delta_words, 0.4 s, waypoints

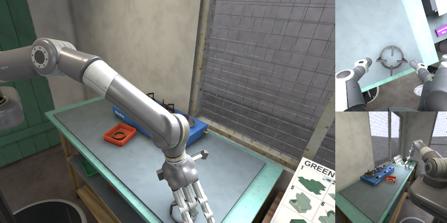R 82 556 443, 23 97 8, 34 -1 -94, 105, tips 0 -65 176, 30 124 157, 0 63 178, -30 122 159. Base. Camera 1515, 2 48 88, 100 -5 0

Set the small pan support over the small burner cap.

R down 5 near 5 tipaway 0 open 1t500500500i500500500m500500500r500503497 B500500500
